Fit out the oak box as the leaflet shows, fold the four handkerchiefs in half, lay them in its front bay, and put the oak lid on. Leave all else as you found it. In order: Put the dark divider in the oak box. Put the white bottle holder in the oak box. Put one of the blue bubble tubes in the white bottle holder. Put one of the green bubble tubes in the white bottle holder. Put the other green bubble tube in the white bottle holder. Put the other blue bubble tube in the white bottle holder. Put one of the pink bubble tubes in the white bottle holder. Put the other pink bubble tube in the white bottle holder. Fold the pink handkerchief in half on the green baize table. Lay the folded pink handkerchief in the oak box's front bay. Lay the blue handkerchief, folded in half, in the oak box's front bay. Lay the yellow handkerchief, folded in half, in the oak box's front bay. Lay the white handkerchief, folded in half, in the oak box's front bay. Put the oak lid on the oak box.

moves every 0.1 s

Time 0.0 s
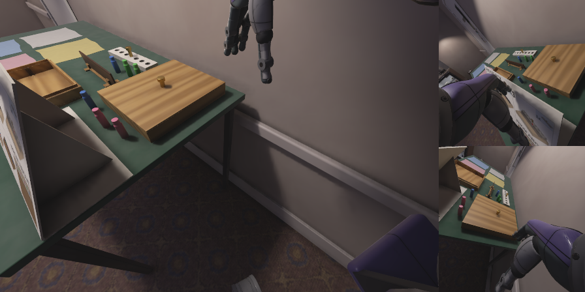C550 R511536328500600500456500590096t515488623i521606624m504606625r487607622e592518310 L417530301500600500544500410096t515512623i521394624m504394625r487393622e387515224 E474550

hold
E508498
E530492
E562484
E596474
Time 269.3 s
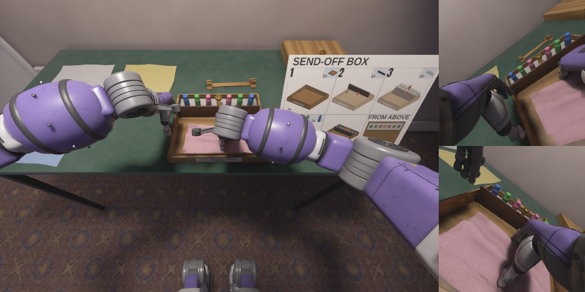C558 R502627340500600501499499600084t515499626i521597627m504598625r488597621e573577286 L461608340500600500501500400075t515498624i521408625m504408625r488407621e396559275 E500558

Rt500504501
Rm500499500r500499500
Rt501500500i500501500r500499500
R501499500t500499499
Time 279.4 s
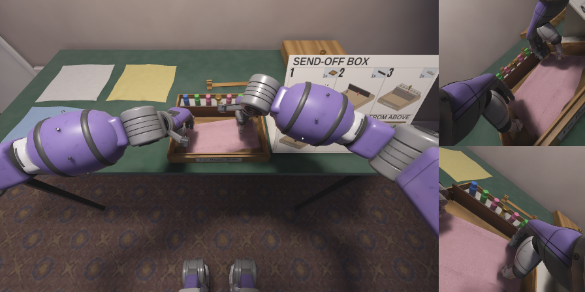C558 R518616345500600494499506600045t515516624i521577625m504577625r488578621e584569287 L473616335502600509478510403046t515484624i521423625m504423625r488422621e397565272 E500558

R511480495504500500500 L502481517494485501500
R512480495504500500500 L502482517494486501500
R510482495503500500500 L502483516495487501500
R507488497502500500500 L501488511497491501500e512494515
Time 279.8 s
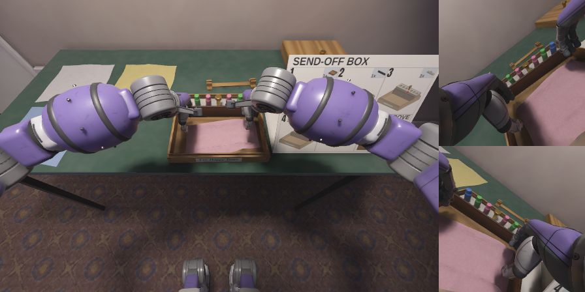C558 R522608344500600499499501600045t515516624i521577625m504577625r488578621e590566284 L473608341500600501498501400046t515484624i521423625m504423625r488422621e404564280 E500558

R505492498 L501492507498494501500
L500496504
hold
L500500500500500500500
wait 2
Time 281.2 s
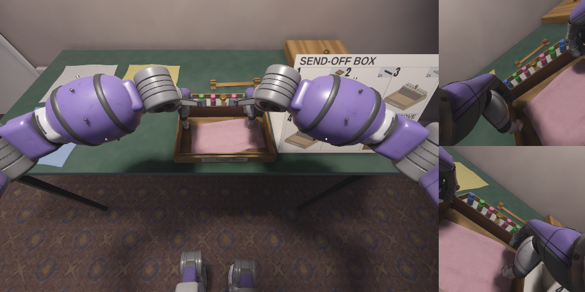C558 R523607343500600500499500600045t515516624i521577625m504577625r488578621e591565284 L474607343499600500501500400046t515484624i521423625m504423625r488422621e406563283 E500558

B500518499
B500520499
B500521499
B500523498
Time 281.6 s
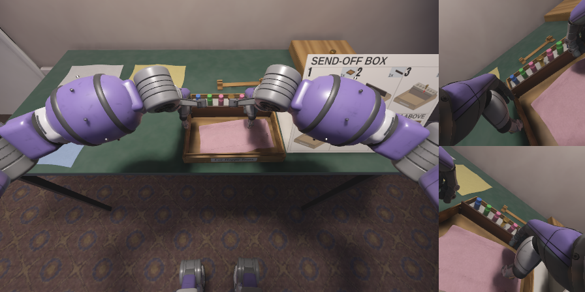C558 R523607343500600500499500600045t515516624i521577625m504577625r488578621e590565284 L474607343499600500501500400046t515484624i521423625m504423625r488422621e405563283 E500558

B500525498
B500527498
B500528499
B500530498
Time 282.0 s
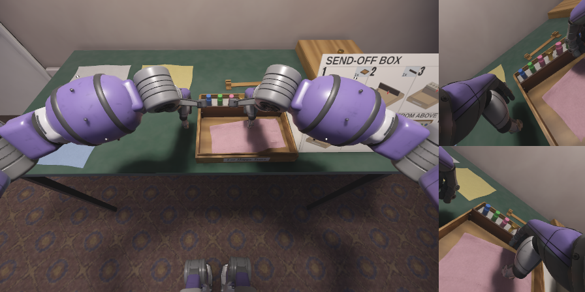C558 R523607343500600500499500600045t515516624i521577625m504577625r488578621e591565284 L474607343499600500501500400046t515484624i521423625m504423625r488422621e406563283 E500558

B500531498
B500533498
B500533498
B500535498
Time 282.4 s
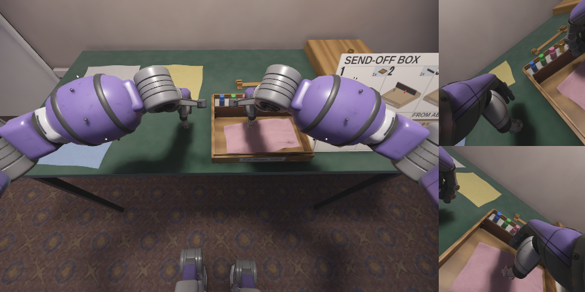C558 R523607343500600500499500600045t515516624i521577625m504577625r488578621e591565284 L474607343500600500501500400046t515484624i521423625m504423625r488422621e406563283 E500558

B500536498
B500538498
B500538498
B500539498
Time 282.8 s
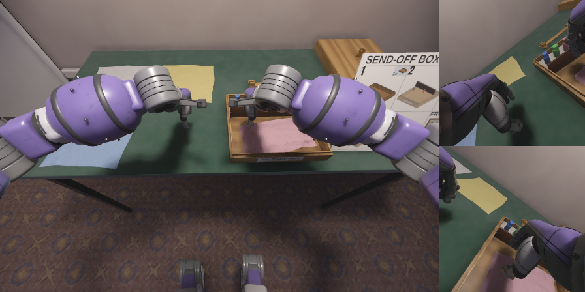C558 R523607343500600500499500600045t515516624i521577625m504577625r488578621e591565284 L474607343500600500501500400046t515484624i521423625m504423625r488422621e406563283 E500558

B500539497
B500540497
L499500500 B500540497
B500541498
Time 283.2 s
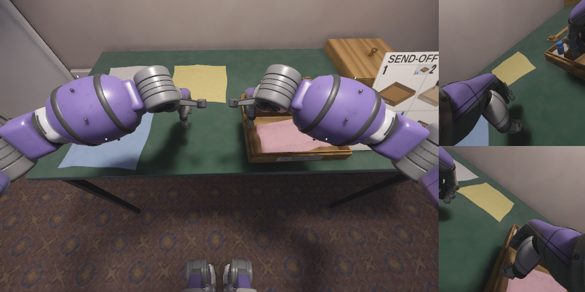C558 R523607343500600500499500600045t515516624i521577625m504577625r488578621e591565284 L474607343500600500501500400046t515484624i521423625m504423625r488422621e407563283 E500558

B500542498
B500542498
B500542497
B500542497
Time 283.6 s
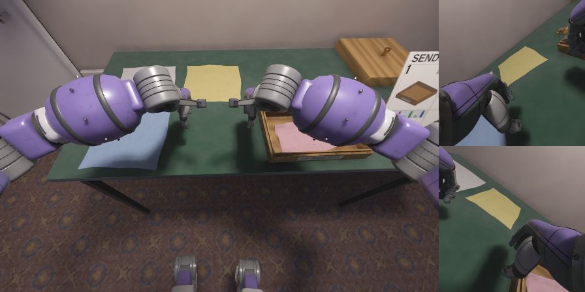C558 R523607343500600500499500600045t515516624i521577625m504577625r488578621e591565284 L474607343500600500501500400046t515484624i521423625m504423625r488422621e406563283 E500558

B500542497
B500542498
B500541498
B500541498
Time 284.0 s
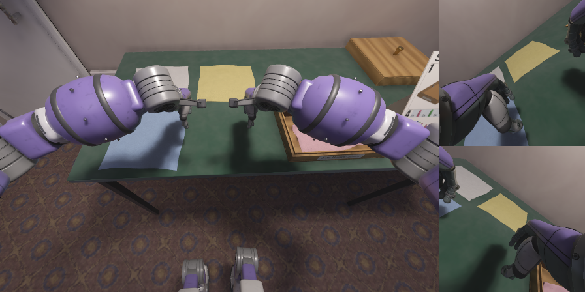C558 R523607343500600500499500600045t515516624i521577625m504577625r488578621e591565284 L474607343500600500501500400046t515484624i521423625m504423625r488422621e406563283 E500558

B500540497
B500540497
B500539497
B500538498
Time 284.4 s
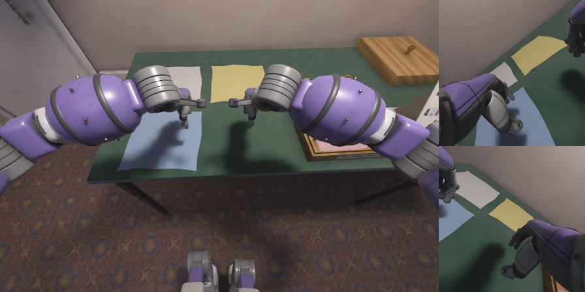C558 R523607343500600500499500600045t515516624i521577625m504577625r488578621e589565284 L474607343500600500501500400046t515484624i521423625m504423625r488422621e404563283 E500558

B500537498
B500536498
B500535498
B500533498
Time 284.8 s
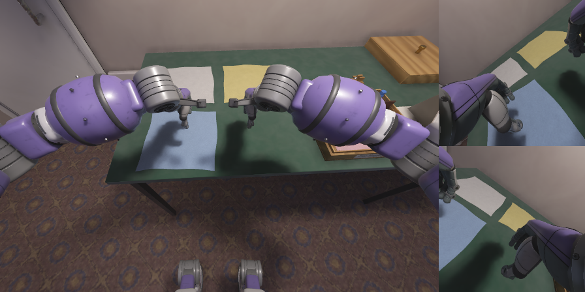C558 R523607343500600500499500600045t515516624i521577625m504577625r488578621e590565284 L474607343500600500501500400046t515484624i521423625m504423625r488422621e405563283 E500558

B500532498
B500531498
B500529498
B500529498
